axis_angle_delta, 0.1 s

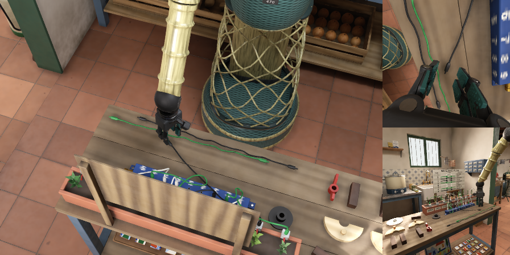R 734 -294 874, -2 -2 -100, 78 -63 0, 44. Base. Camera 1556 -59 2308, -51 -10 -85, -18 98 0

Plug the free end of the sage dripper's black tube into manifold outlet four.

position: 0.9 0.6 -2.3; rotation: -0.10 0.45 -0.89 0.2; gripper: 2.0
base: 0.0 0.0 0.0
